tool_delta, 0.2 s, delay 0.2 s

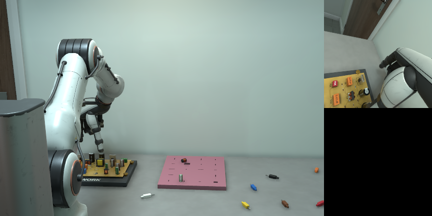R -307 490 1516, -2 100 2, -66 -3 75, 94, tips 21 -12 176, 22 144 178, 9 62 106, -14 56 93, -31 55 84. Base. Camera 593, -1 23 97, 100 3 0

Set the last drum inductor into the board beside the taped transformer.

R467466480500500503471t500523501i500482501m500500500r500500499l501500500 B500500500
